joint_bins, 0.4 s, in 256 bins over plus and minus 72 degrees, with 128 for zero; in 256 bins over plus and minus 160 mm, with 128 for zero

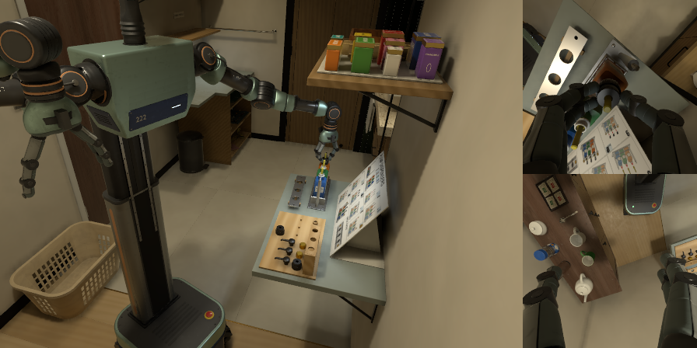R joints 27 100 126 -67 106 127, 331 -395 551, 0 0 -100, 0 100 0, 126, tips 0 -75 146, 12 74 147, -12 74 147. L joints 23 52 41 47 -81 -163, 408 695 152, 0 0 -100, 59 81 0, 27, tips 0 22 145, 12 -22 146, -12 -22 146. Torso joints 897. Base. Camera 940 -649 882, -48 72 -51, 82 57 3

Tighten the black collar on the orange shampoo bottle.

129 127 128 128 129 128 255 128 128 128 128 128 128 128 128 128 128 128 128 128 128 138 62 128 128 128 128 128 128 128 129 128 128 128 128 128
